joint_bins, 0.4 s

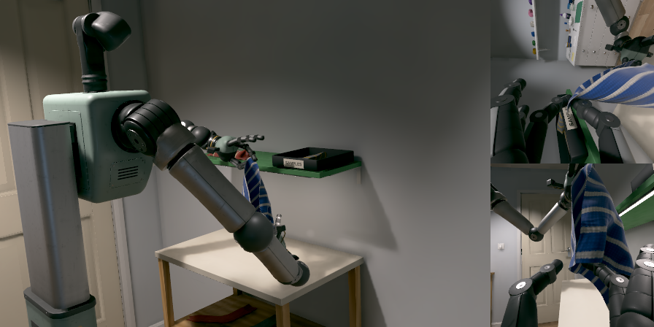R joints 28 33 -67 59 15 81 145, 511 -85 194, 9 90 43, 99 -11 1, 28, tips 0 -24 145, 23 101 130, 0 22 147, -23 102 130. L joints 40 24 -24 102 -69 0 52, 566 -43 407, 17 -94 -31, -6 30 -95, 0, tips 0 6 145, 23 -77 145, 0 -6 148, -23 -77 145. Torso joints 847. Base. Camera -576 -1282 701, 66 73 -18, 74 -67 -6

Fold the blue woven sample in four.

128 134 128 140 127 121 129 56 128 128 128 128 128 128 128 128 128 128 128 128 128 128 128 128 128 128 128 0 128 128 128 128 128 128 128 128 128 128 128 128 128 128 128 128
